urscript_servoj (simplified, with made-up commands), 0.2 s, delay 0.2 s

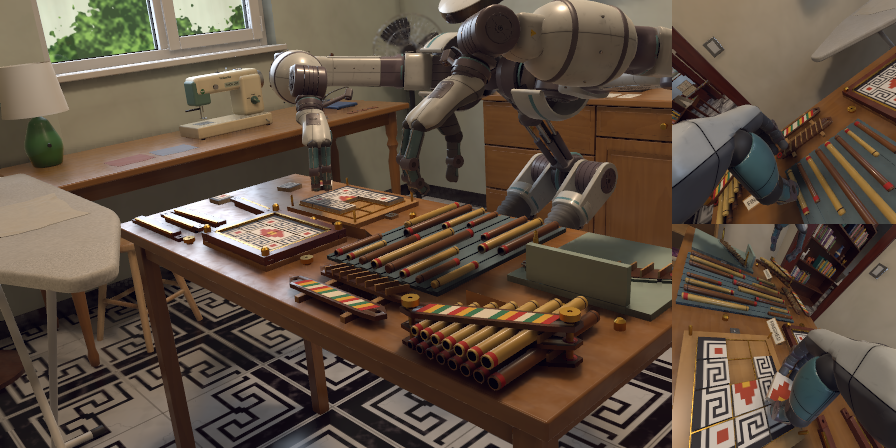R joints 136 39 -93 109 85 -55 17, 739 16 879, 1 -1 -100, 57 82 0, 45, tips 22 24 153, 30 90 155, 6 90 154. L joints 149 71 -97 93 83 -67 24, 817 507 978, 0 0 -100, -100 -1 0, 58, tips 22 -19 153, 30 -97 155, 6 -97 155. Torso joints 238. Base. Camera 1543 1336 1265, -50 -81 -31, -82 56 -10
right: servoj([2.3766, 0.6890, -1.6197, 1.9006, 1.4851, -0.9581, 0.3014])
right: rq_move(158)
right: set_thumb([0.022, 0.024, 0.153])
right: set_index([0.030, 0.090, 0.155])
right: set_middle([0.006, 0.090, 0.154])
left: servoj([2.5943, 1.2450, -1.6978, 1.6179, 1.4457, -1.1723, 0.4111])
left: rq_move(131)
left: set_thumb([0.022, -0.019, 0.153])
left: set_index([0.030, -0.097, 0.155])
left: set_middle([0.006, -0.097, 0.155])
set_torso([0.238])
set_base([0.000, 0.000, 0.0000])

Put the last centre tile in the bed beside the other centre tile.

right: servoj([2.2885, 0.5721, -1.5247, 1.8056, 1.8326, -1.0175, -0.3486])
right: rq_move(190)
right: set_thumb([0.022, 0.035, 0.151])
right: set_index([0.030, 0.082, 0.154])
right: set_middle([0.006, 0.087, 0.153])
left: servoj([2.5961, 1.2455, -1.6967, 1.6183, 1.4462, -1.1738, 0.4109])
left: set_thumb([0.021, -0.019, 0.153])
set_torso([0.236])
